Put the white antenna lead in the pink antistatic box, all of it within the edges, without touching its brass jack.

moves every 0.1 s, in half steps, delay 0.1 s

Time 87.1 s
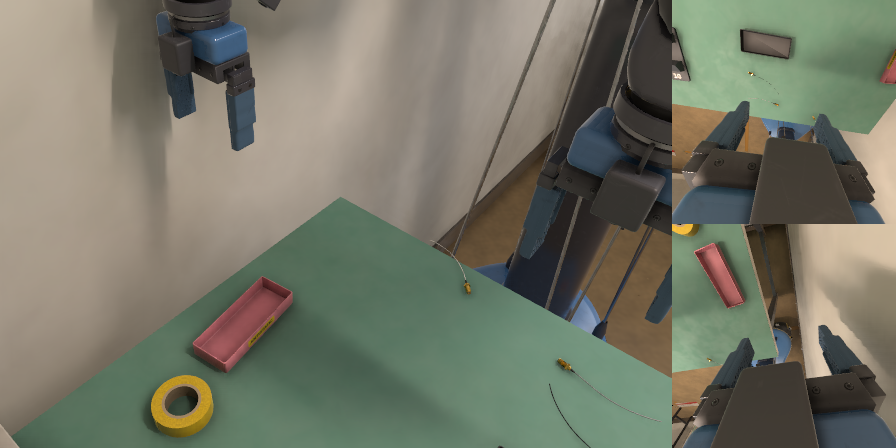C542 R468593396500600500423500564094e529547446 L557583328500600500423500564094e614548378

hold
R506500500
R516500499500498500494
R536502496500492500500
R555504490500488500489
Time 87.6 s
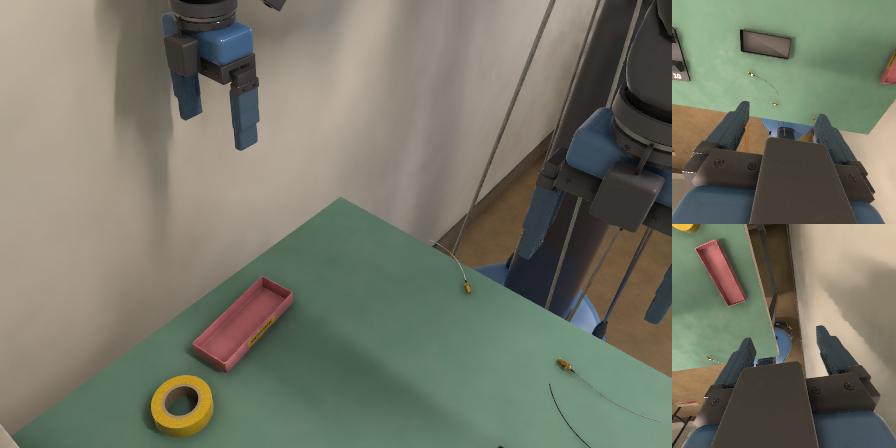C542 R470593395500600500422500563088e530547447 L557583328500600500423500564094e614548378

R577506487500480500500
R597508485500472500488
R609510484500466500500
R613510484500460500488
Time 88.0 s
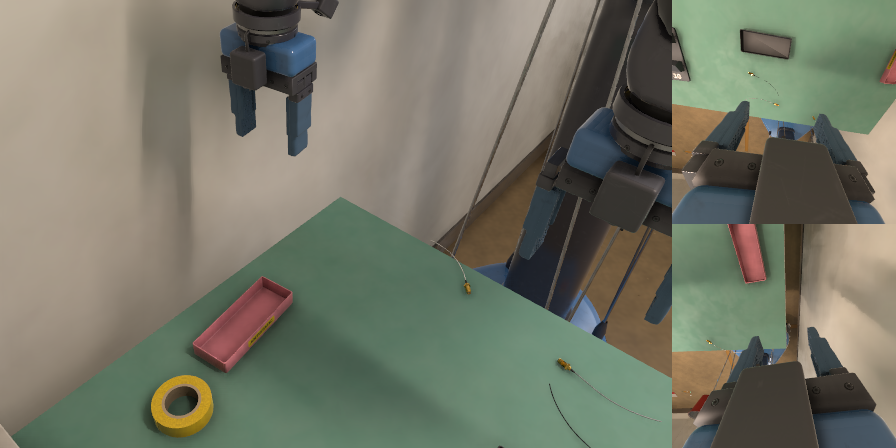C542 R489594392499600500412500548065e540552450 L557583328500600500423500564094e614548378

R615510482500456498500
R615512482500456498487
R615512482500458498500
R615510482500460498495
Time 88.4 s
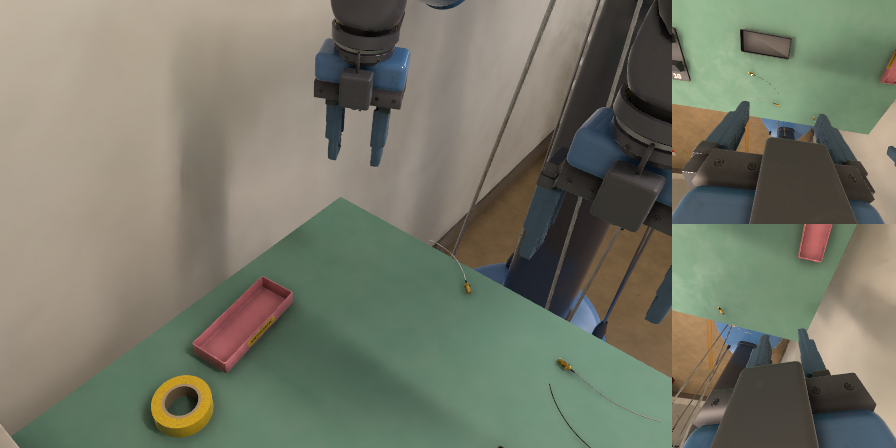C542 R514597388499600500402499517040e552556455 L557583328500600500423500564094e614548378

R613510482500464500500
R611510482500470500500
R599510485500480498500
R581508486500490498500
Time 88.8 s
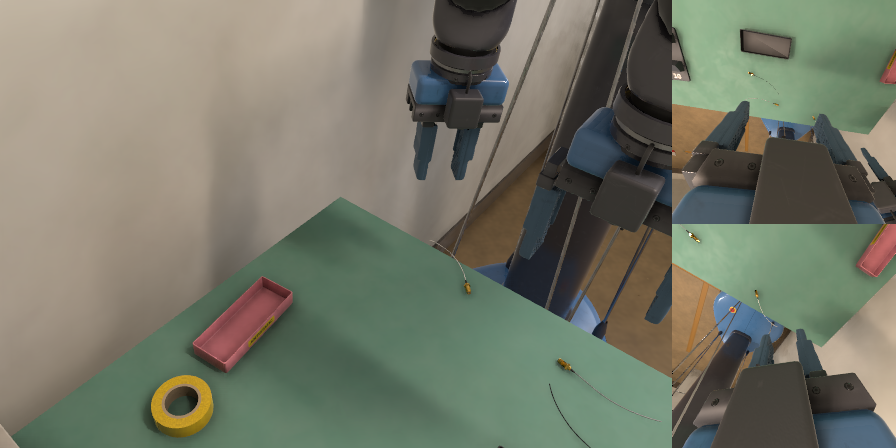C542 R539599385499600500400499492035e560558459 L557583328500600500423500564094e614548378

R557504490
R536502494
R518502497
hold
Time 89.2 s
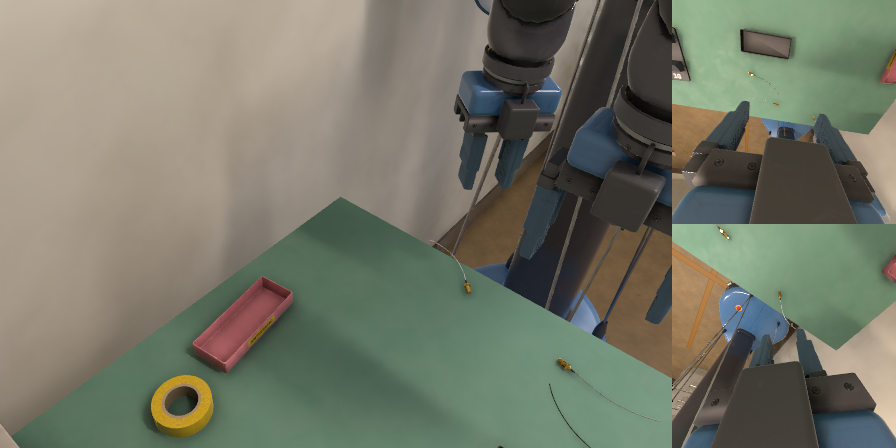C542 R551600383499600500401499490035e562558460 L557583328500600500423500564094e614548378

hold
hold
R500504500 L500502502
R502514500e500516500 L500514500e500516500
R502528500e500532500 L500530500e500532500
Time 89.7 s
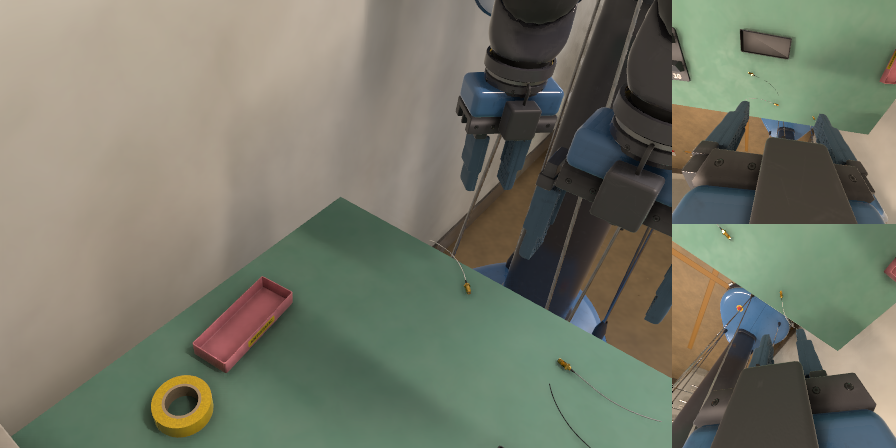C542 R551601383500600500401500490035e562558460 L557583328500600500423500564094e614548378

R500540500e500540500 L500542500e500542500
R498550498e500540502 L500550500e502542502
R500550500e500540502 L500550500e502542502
R500542500e500540502 L500540500e500540500
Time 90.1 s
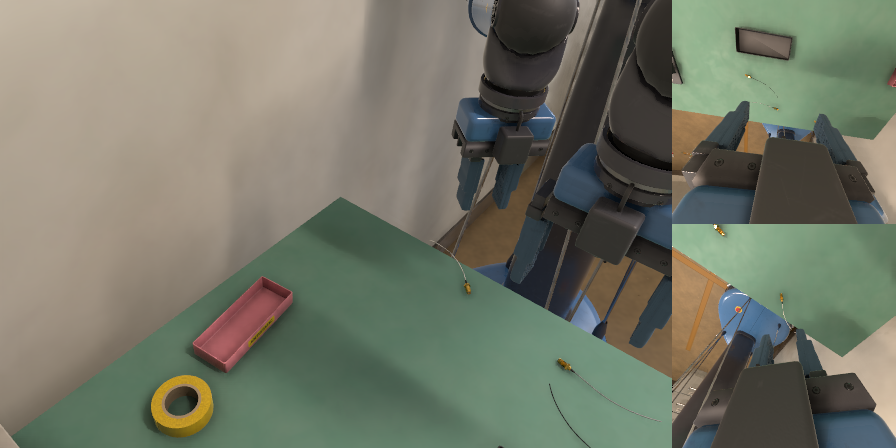C542 R551609383500600500401500490035e562566460 L557592328500600500423500564094e615556378

R500538500e500540500 L500536500e500540500
R500536500e500540500 L500536500e500540500
R500538502e500540500 L500538500e500540500
R500540500e500540500 L500538500e500540500
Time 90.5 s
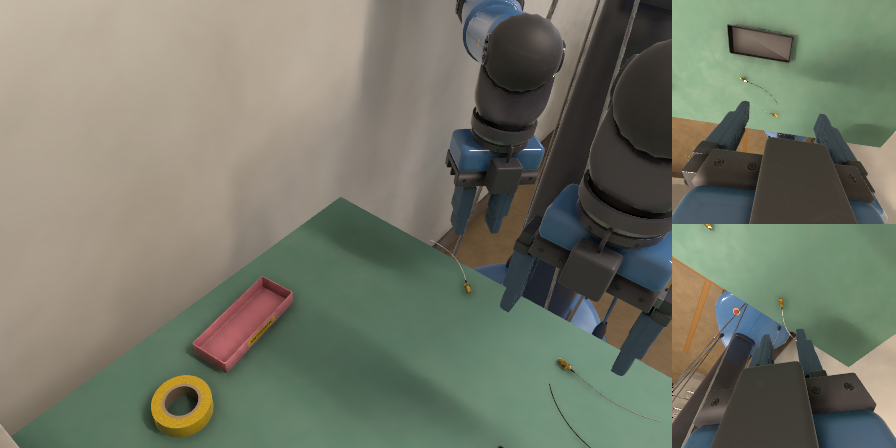C542 R551619383500600500401500490035e562575460 L557601328500600500423500564094e615565378

R500540500e500540500 L500538500e500540500
R500538500e500540500 L500538500e500540500
R500532500e500540500 L500532500e498540498
R500518500e500534498 L500520500e498532498
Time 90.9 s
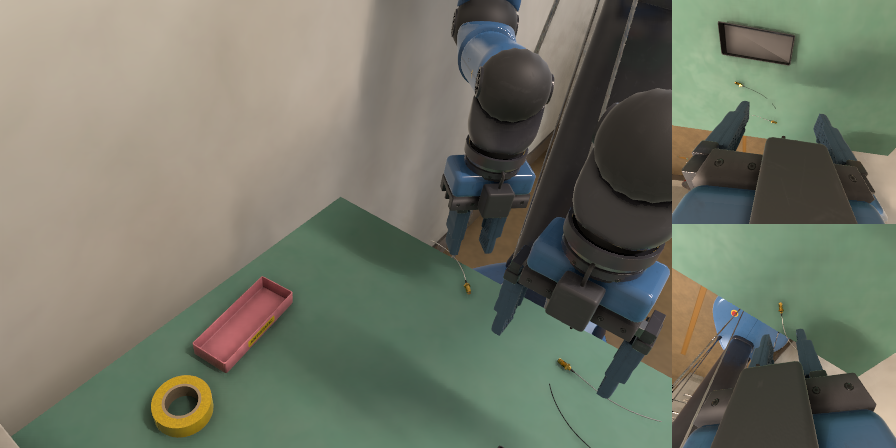C542 R551628383500600500401500490035e562584460 L557610328500600500423500564094e615574378

hold
hold
hold
R502502502
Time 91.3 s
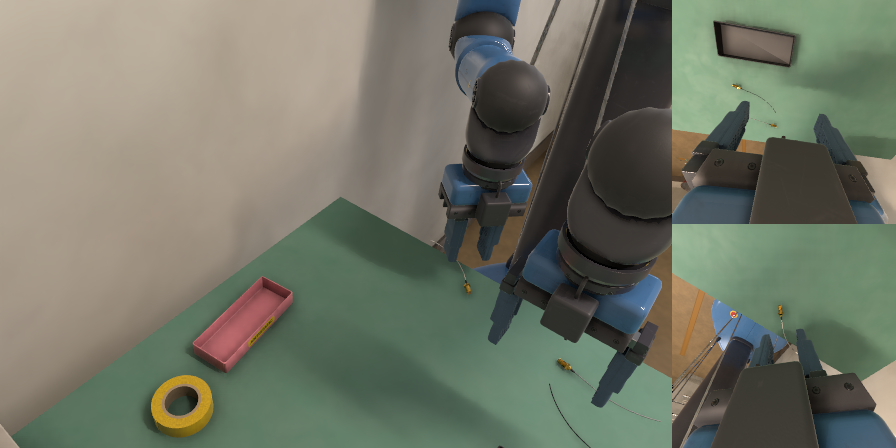C542 R551630382500600500401500490035e562588460 L557612328500600500423500564094e614578378

hold
R500504500500500500495
R500508500
R500516502500500500483
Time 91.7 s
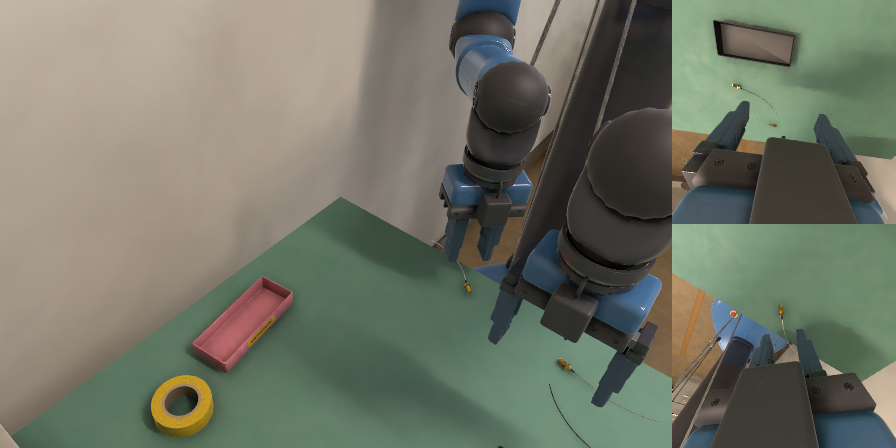C542 R551630383500600500401500490035e562588460 L557613328500600500423500564094e614578378

R502526504
R502532502
R500530500
R500524502
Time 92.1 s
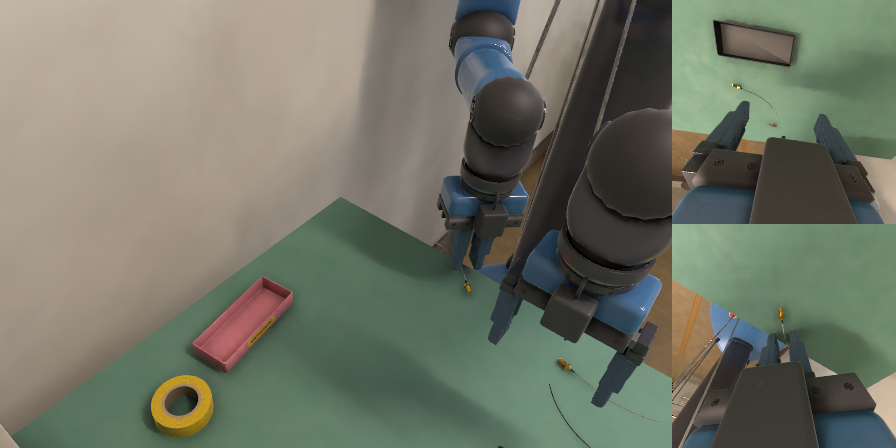C542 R551636383500600500401500490018e562588461 L557613328500600500423500564094e614578378

R500516502
R500510500
hold
hold
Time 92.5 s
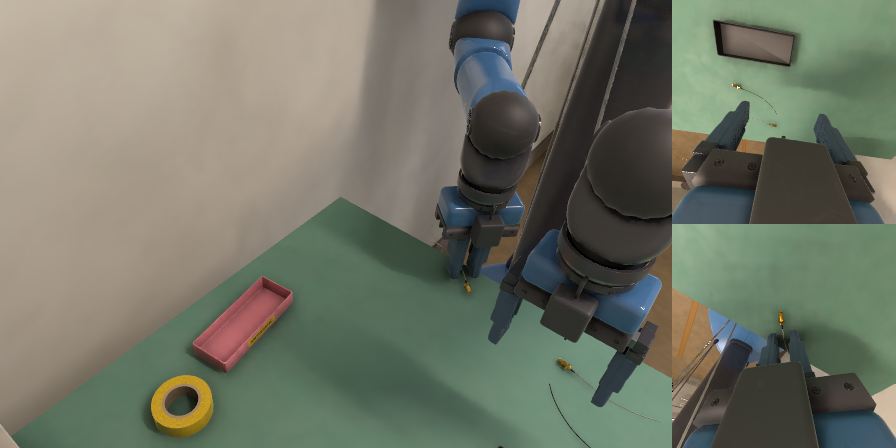C542 R551639383500600500401500490018e563588462 L557612328500600500423500564094e614578378

hold
R500504500
R500504500500500500482 L500500500
R500502500
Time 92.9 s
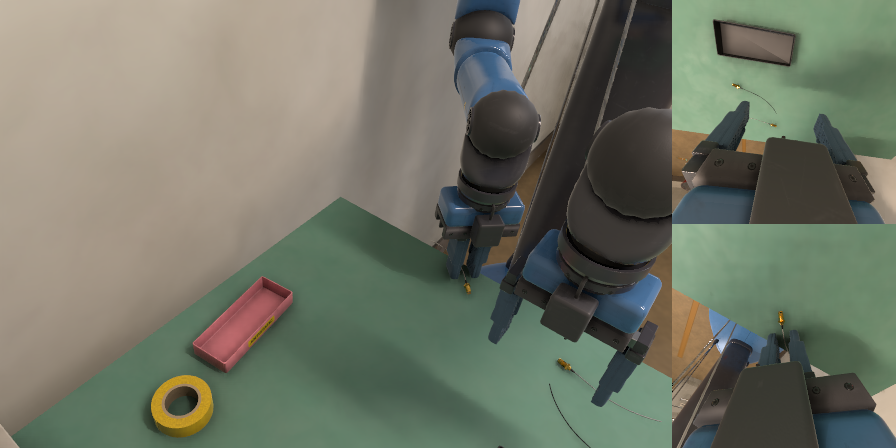C542 R551639383500600500401500490018e563588462 L557613328500600500423500564094e614578378

hold
hold
hold
hold
